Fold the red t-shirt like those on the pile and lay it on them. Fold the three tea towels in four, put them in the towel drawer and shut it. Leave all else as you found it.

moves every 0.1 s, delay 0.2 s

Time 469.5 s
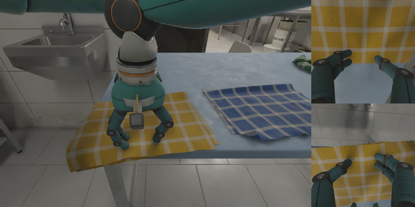C534 R495558304498600505401499489050t500466645i512533647m488533647e566483281 L491553343502600498401502489050t500534646i512467646m488467647e453487279 E500534

L500502500
hold
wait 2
L500504500
R500501500500500501500 L500507500
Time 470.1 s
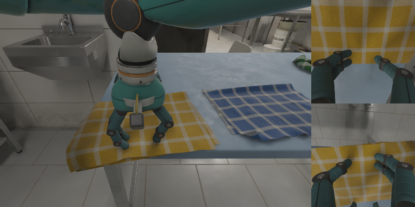C534 R495558304498600505401499489050t500466645i512533647m488533647e566482281 L491554343502600498401502488050t500534646i512467646m488467647e453487279 E500534

L500509500
L500508500
Rt500500501 L500506500
L499504501
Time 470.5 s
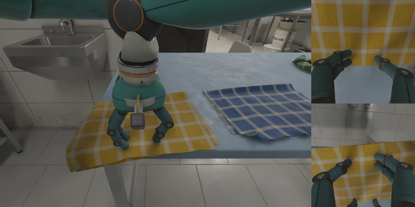C534 R495559304497600505401498489050t500466645i512533647m488533647e567483281 L491557342502600498401502489050t500534646i512467646m488467647e454488278 E500534

R500502500i500500499 L500503501
L500502500
L500503500
Ri500501500
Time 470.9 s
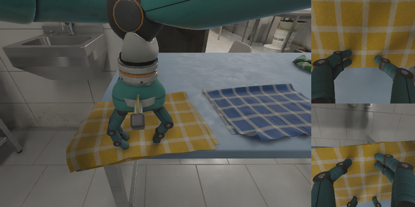C534 R495559304497600505401498489050t500466646i512533646m488533647e566483281 L491558343502600498401502488050t500534646i512467646m488467647e456488278 E500534

Ri500500501
hold
hold
hold
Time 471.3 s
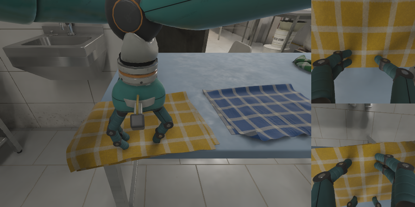C534 R495559304497600505401498489050t500466646i512533646m488533647e566483281 L491558343502600498401502488050t500534645i512467646m488467646e456488278 E500534

hold
Rt500500499
Rt500505499i500495500m500495500 Lt500495500i500505500m500505500
Rt500505500
Ri500495500m500495500 Lt500495500i500505500
Rt500504500i500495500m500495500 Lt500495500i500505500m500505500
Rt500505500i500495500m500495500 Lt500495500i500505500m500505500
Rt500505500i500495500m500495500 Lt500495500i500505500m500505500
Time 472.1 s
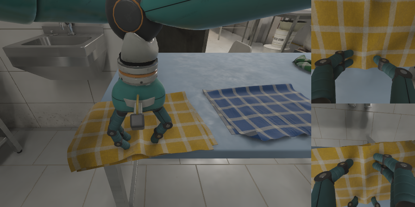C534 R495559304497600505401498489041t500470645i512529646m488528647e566483281 L490558343502600498401502488042t500531645i512472646m488471646e456488278 E500534

Rt500505500i500495500m500495500 Lt500495500i500505500m500505500
Rt500505500i500496500m500495500 Lt500495500i500505500m500504500
Rt500505500i500496500m500495500 Lt500495500i500505500m500504500
Rt500505500i500496500m500495500 Lt500495500i500505500m500504500
